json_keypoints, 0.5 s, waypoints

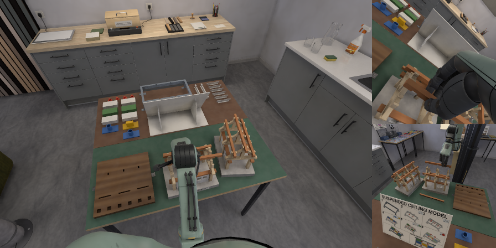R 387 360 249, 8 -4 -100, 61 79 2, 7, tips 20 42 149, 30 68 150, 8 68 150, -14 52 68. Base. Head 42 47. Camera 90 54 951, 50 46 -74, 68 -74 0
{"arm": {"points": [377.7, 365.0, 368.8, 379.0, 349.6, 249.0, 395.7, 371.2, 249.5], "thumb": [19.5, 41.6, 148.9], "index": [30.2, 67.6, 150.3], "middle": [8.5, 68.4, 150.0], "ring": [-14.2, 52.1, 67.8]}, "base": [0.0, 0.0, 0.000], "head": [0.741, 0.828]}

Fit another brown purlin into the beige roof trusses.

{"arm": {"points": [363.3, 362.2, 328.9, 368.6, 351.1, 209.1, 380.0, 367.6, 209.8], "thumb": [21.4, 53.7, 145.5], "index": [28.9, 60.6, 148.0], "middle": [7.4, 62.9, 147.3], "ring": [-14.3, 52.2, 67.8]}, "base": [-0.1, 0.0, 0.000], "head": [0.744, 0.828]}
